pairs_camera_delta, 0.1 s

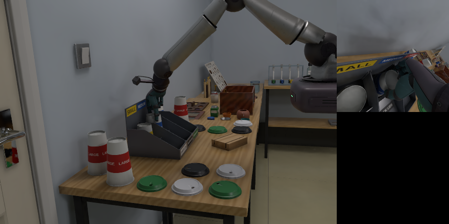R -63 17 1287, 6 97 23, -37 -20 91, 38, tips 15 9 124, 15 82 126, 6 43 72, -10 41 64, -22 39 58. Base. Camera 427, -5 -97 -22

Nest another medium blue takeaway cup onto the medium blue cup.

position x=+0 y=+6 z=+1 rotation rx=-0.1 ry=+0.0 rz=+0.0 grip=-4 thumb thumb_x=+0 thumb_y=+3 thumb_z=+0 index index_x=+0 index_y=-3 index_z=+0 middle middle_x=+0 middle_y=+0 middle_z=+0 ring ring_x=+0 ring_y=+0 ring_z=+0 little little_x=+0 little_y=+1 little_z=+0 | base forward=+0 left=+0 turn_left=+0.0
